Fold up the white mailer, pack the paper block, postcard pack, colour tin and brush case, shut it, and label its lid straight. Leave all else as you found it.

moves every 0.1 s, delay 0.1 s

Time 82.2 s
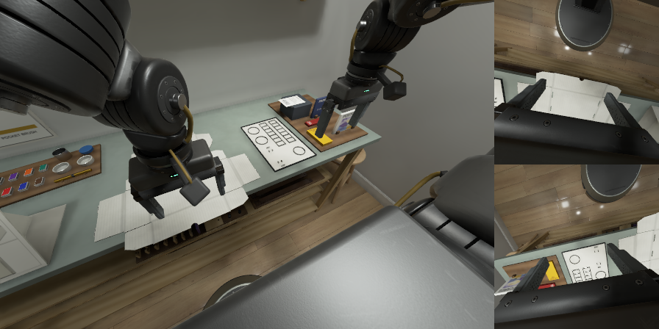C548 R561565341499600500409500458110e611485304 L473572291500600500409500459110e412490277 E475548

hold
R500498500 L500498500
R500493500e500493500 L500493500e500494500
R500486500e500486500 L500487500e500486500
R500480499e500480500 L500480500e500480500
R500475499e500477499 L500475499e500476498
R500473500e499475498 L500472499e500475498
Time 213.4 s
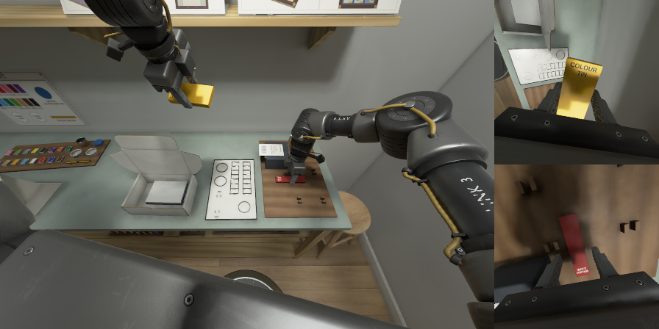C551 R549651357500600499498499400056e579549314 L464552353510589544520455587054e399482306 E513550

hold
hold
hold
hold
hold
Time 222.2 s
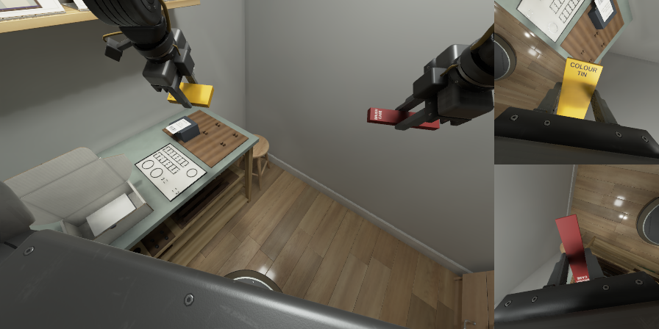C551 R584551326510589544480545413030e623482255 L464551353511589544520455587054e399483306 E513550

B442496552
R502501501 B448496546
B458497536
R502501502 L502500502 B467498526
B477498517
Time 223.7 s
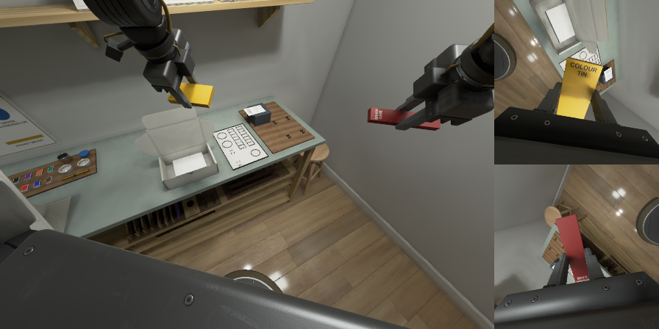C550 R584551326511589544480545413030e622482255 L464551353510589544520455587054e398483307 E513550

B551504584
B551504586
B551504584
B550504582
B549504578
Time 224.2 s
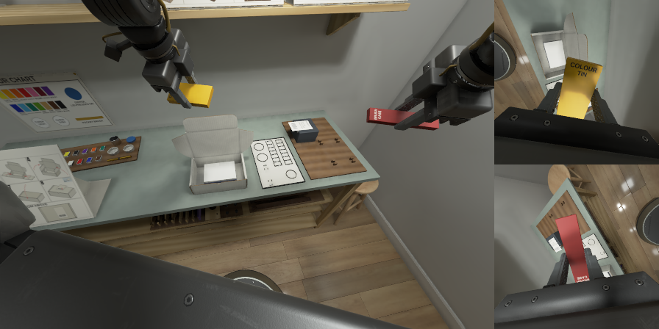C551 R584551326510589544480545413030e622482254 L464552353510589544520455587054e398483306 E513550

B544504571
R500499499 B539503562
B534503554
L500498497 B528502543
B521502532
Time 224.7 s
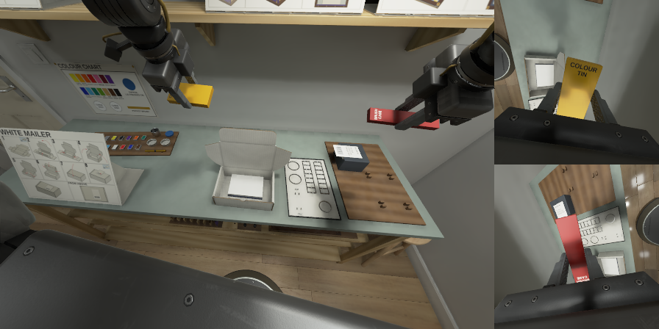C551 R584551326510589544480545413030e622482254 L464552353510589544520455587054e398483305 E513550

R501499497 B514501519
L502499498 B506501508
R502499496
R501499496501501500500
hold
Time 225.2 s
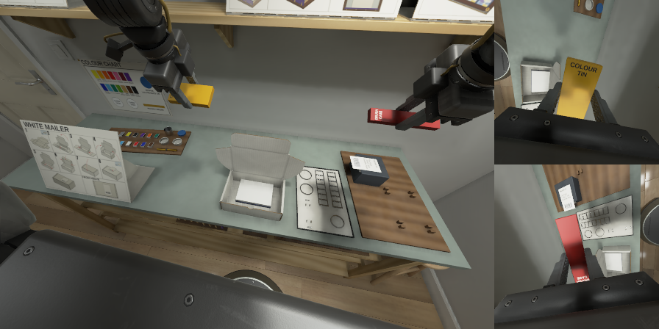C551 R584551326510589544480545413030e623482254 L464552353510589544520455587054e399483306 E513550

hold
hold
R500500501 L500500501
hold
hold
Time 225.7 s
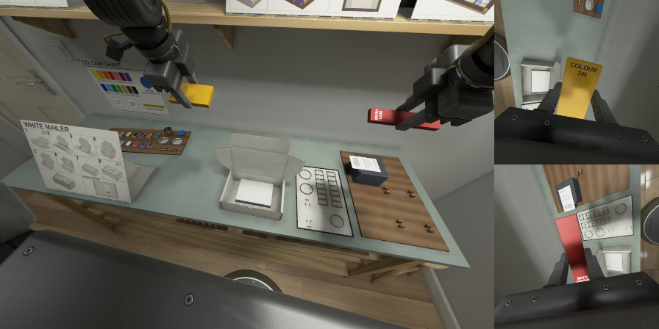C551 R584551326511589544480545413030e623482254 L464552353510589544520455587054e399483306 E513550

L510524489497500501500 B500500500
L520549480495500501500
L527565475493500502500e535512532
L529563475492499501500e540514532
L528562473492499502500e545518533
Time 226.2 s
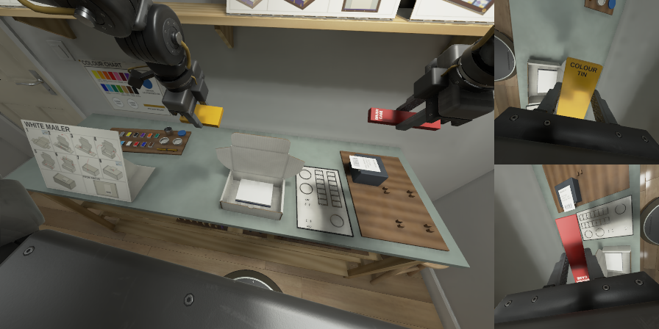C551 R585551326511589544480546413030e623482254 L471567347509591539520460589054e407486314 E513550

L527562472493500501500e548524533
L527562474492500501500e551529533
L527561479492500501500e550535531
L530558485491500502500
L532556491490500502500
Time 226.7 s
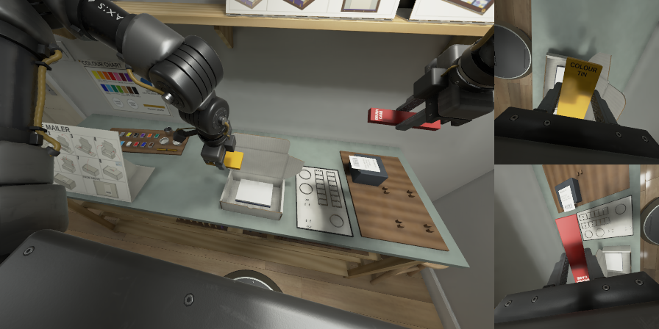C551 R584551326511589544480546413030e623482255 L484598335506596527520472594054e431498330 E513550

R500500500 L535552499489500502500
L536550505488500502500
L537547509487500502500e533545512
L535543511488500502500e533540507
L523528508492500501500e523526503
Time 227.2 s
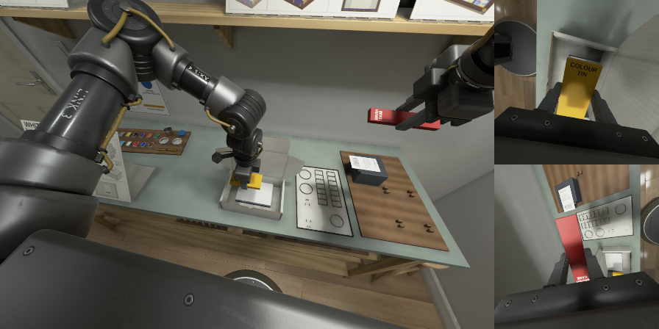C551 R584551326511589544480546413030e622482255 L501624334501600507521493598054e451521340 E513550

L510511504
hold
hold
hold
L500499500
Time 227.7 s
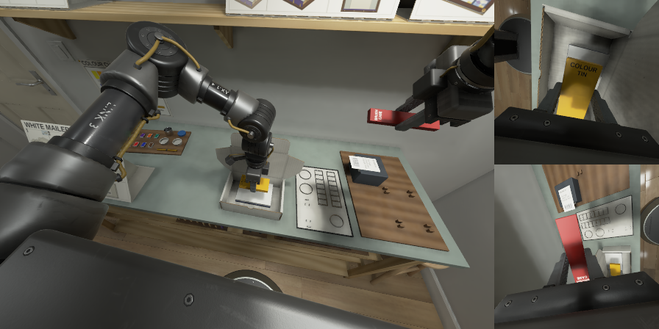C551 R584552326511589544480545413030e623482255 L507632337500600500521500598054e456528341 E513550

hold
L502499499
L502498499
hold
hold
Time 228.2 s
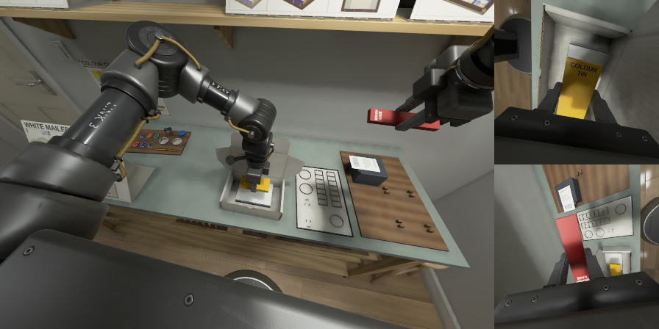C551 R584552326511589544480545413030e622482255 L508632336500600500521500598054e457528340 E513550

L500500500
hold
L500503500
L501516501
L501532501
L501541502
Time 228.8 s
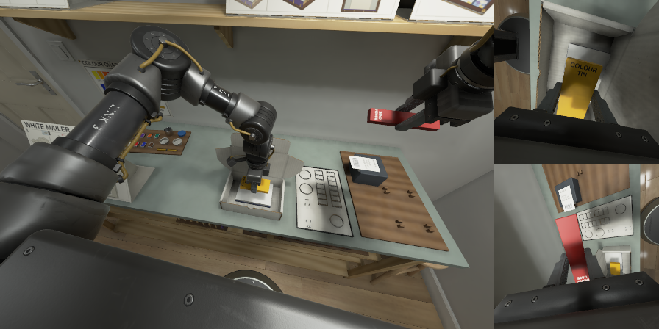C551 R584551326511589544480546413030e622482255 L508636337500600500521500598054e457530341 E513550

L501541502500500500500
L501533501e509525500
L500522500500500500518e505515500
L500511500e502507500
hold
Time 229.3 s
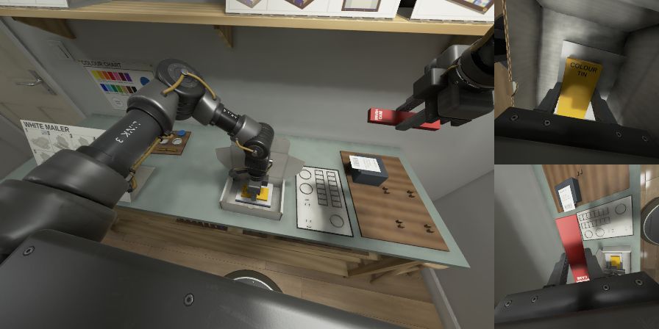C551 R584551326511589544480545413030e622482254 L508652337500600500520501598054e461543341 E513550

hold
hold
hold
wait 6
L499500499
hold
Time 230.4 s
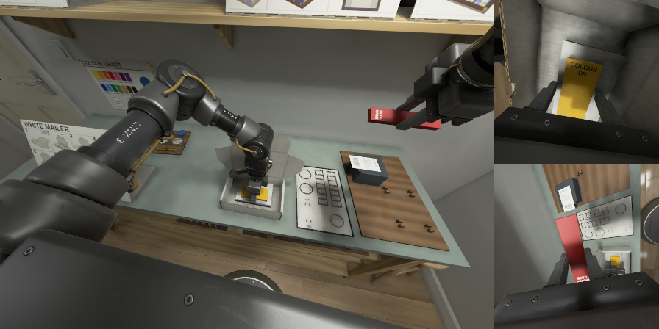C551 R584551326511589544480545413030e622482254 L509652337500600500520500598072e461543342 E513550

hold
hold
L500478499
L499457499500500500484
L493446501500500498500e480457499
L482452502500500495500
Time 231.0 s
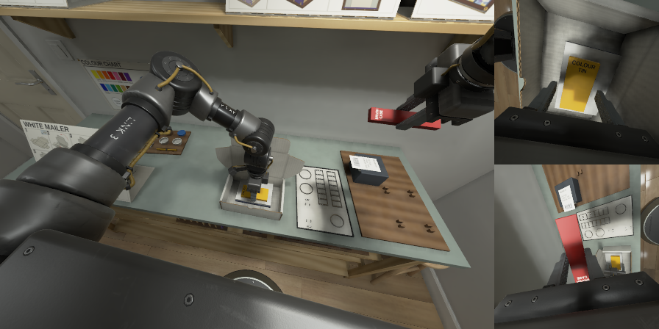C551 R584551326511589544480545413030e622482254 L508644337500600500520500598072e459538341 E513550

L465462507500500489500
R495503500 L449471511499501484500
R477519500498500500500 L439476515498501482500e388493491
R457537499495500500500 L437477515498501481500e386498478
R446549497494499501500 L437477514499501481500
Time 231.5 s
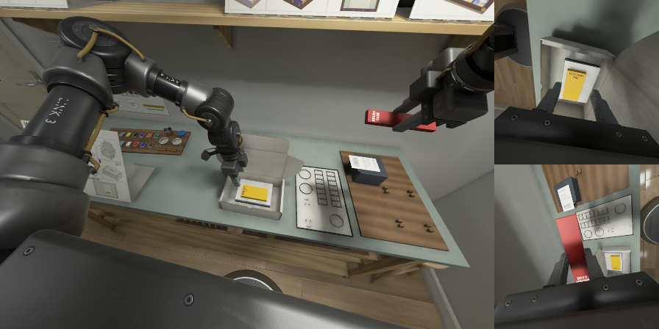C551 R582554326510589544479545413030e621482257 L490626341519598499521497598056e423526341 E513550

R445550496494499502500 L438476513499501481500
R446551495494499502500 L438476513499501481500
R447550495494499502500e453515549 L443477512499501482500
R447550496494499502500e450519547 L462485508499500488500
R447551497494499502500e448524545
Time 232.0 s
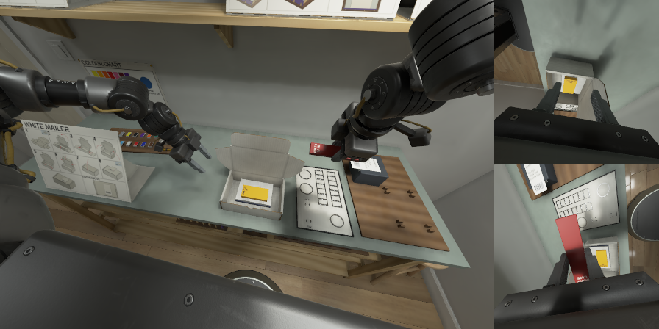C551 R555578324508594534480535409030e602487282 L460614348549587497521492597056e375531320 E513550

R448551498494499502500 L499499501
R450551500494499502500
R453550504493499502500
R456550508491500502500
R461549514490500503500
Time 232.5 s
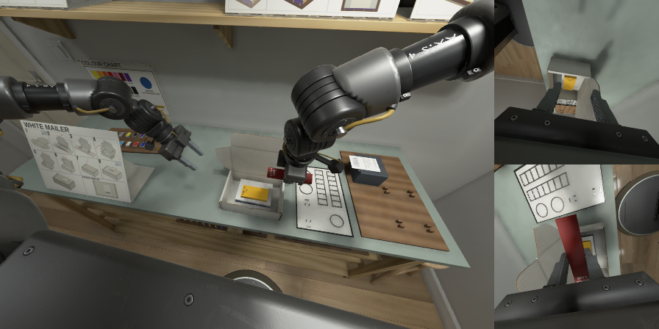C551 R529604324506597524480524405030e576502302 L456612349553585496520492598056e370533316 E513550

R467550520488500503500e473545520
R471550525487500503500
R475546525488500503500
R483530517492500503500 L500500500
hold
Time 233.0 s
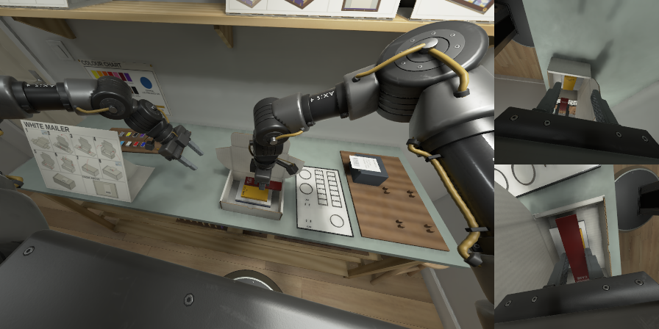C551 R513628334501600503479503402030e561526312 L456612349553585496520492598056e371533316 E513550

hold
hold
hold
hold
R500500501
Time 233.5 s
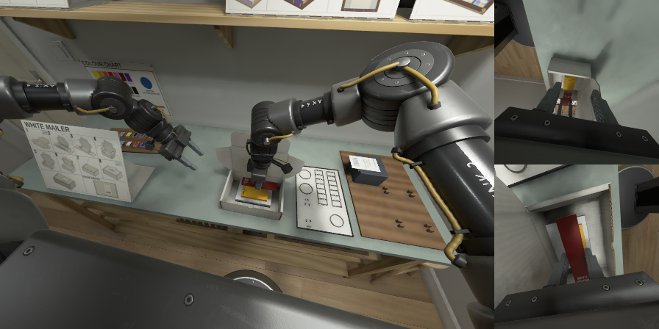C551 R511631336500600500479500402030e560529313 L456612349553585496520492598056e371533316 E513550

R500500501 L499500501
R501500501
hold
hold
hold
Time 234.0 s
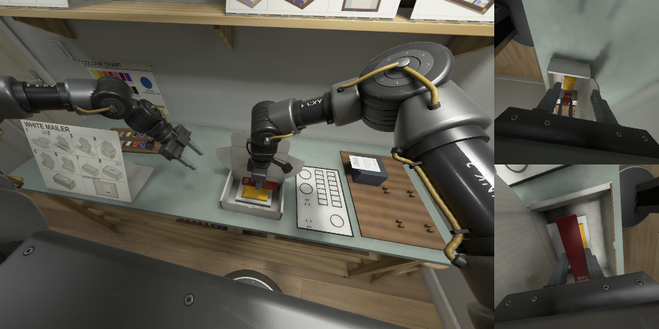C551 R511631336500600500479500402030e560529313 L456612349553585496520492598056e371533316 E513550

R497517500
R495533501500499499500
R495539501e492539505
R496531502e495533503
R498524500e498522502
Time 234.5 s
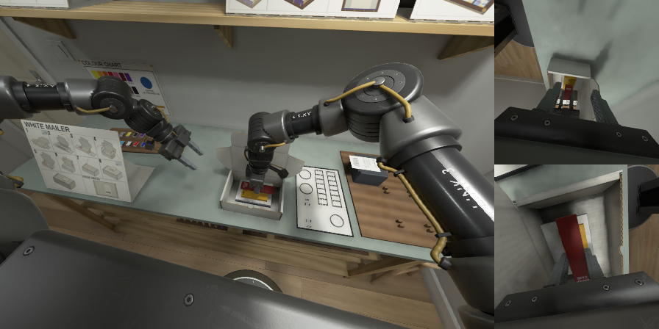C551 R510641336501600500480500402030e557538314 L456612349553585496520492598056e371533316 E513550

R500517499 L501500499
R500509499
hold
hold
hold
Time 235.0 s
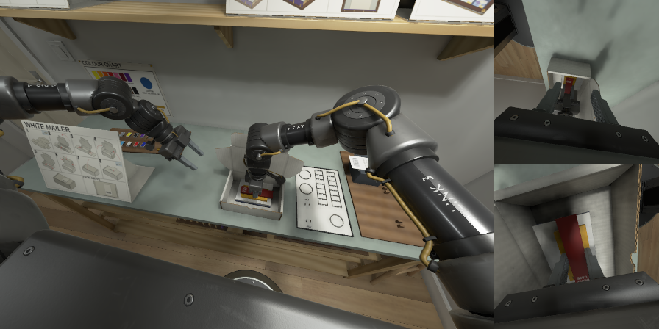C551 R509649337500600500480500402030e556545315 L456613349553585496520492598056e371533316 E513550

R500504500 L505503522497500493506
R500505500e501508500 L510506543494501486500e515512517
L513509557492501483500
L513509559492501482500
L514508558492501482500
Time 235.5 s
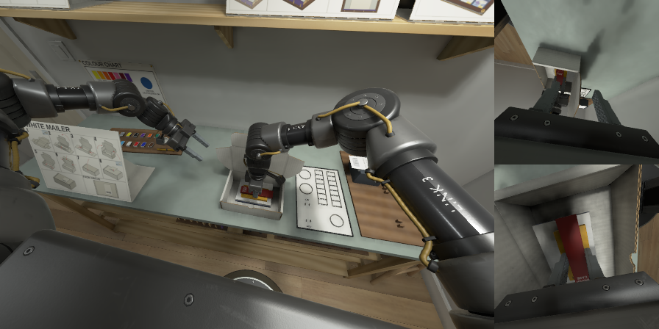C550 R509649337500600500480500402030e557546315 L460615365566574489520496598062e376537322 E513550

L515508552493501483500
L524506533495500488500
L532504510498500493500
L529501490504500497500
R501505500500500500500 L518499479509499497500
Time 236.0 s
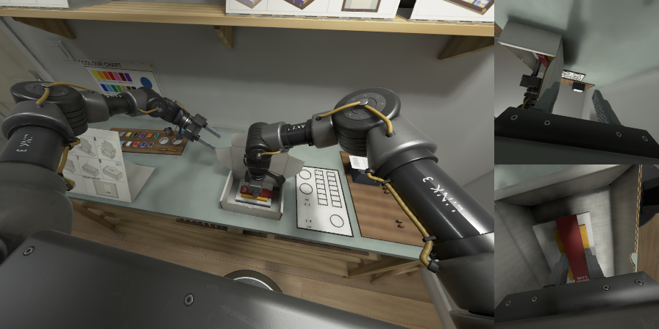C551 R509649337500600500480500402030e557546315 L471618380580558482522501598062e391549333 E513550

L507497473510499498500e472497483
L502497469508500498500e473495483
L505498469502500499500
L512500469496500500500
L520502472492500502500
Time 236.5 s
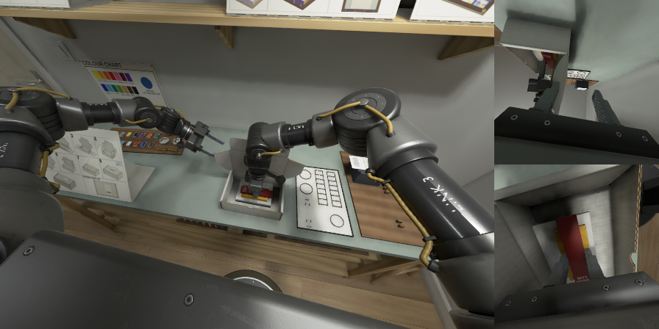C550 R509649337500600500480500402030e557546315 L475617367581557489521489597062e382549327 E513550

L526503476490500502500
L532502484492500501500
L533501491495500500460
L531500503498500500460
L527501511499501500460
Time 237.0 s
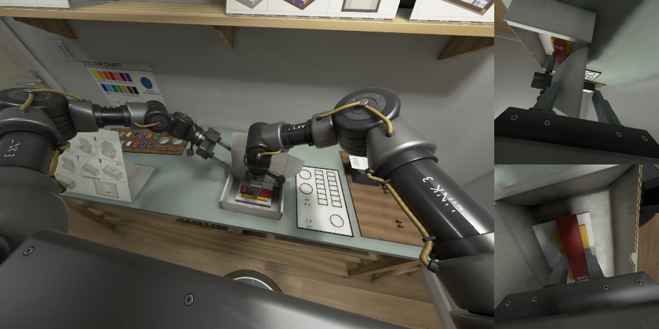C550 R509649337500600500480500402030e557546315 L488618358580558483521501598057e386551330 E513550

L517501510500501500460
L508501504500501500464
L502500499500501500500
L501500497500502500500
L501500497500502500500
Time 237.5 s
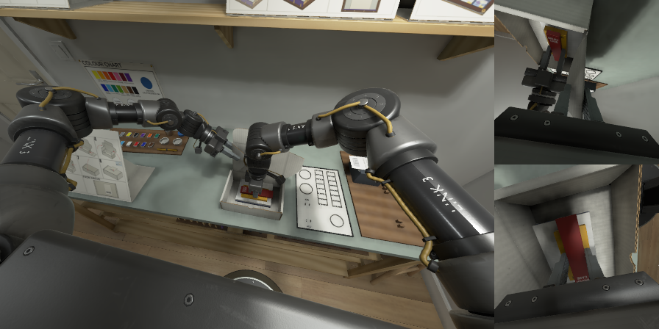C550 R509649337500600500480500402030e557546315 L493618360579558480523501597023e392552334 E513550

L501501497500502500500
L501501496500502500500
L500501496500502500500
L500501498500502500500
L501501499
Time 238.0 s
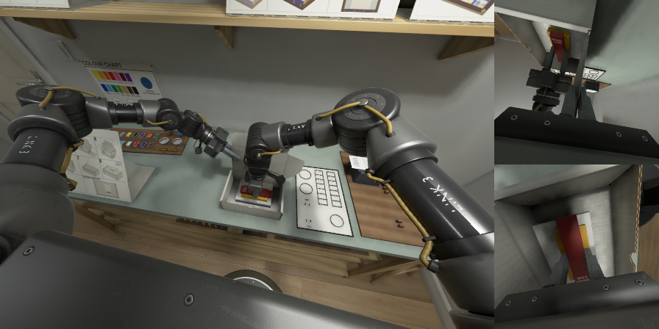C550 R509649337500600500480500402030e557546315 L493618358579557478526501596007e392551334 E513550

L501501500
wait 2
R501504500500500500522
R501499499501500500526
R502483494504500502500
R505464490508500506532
R514456489510500510500
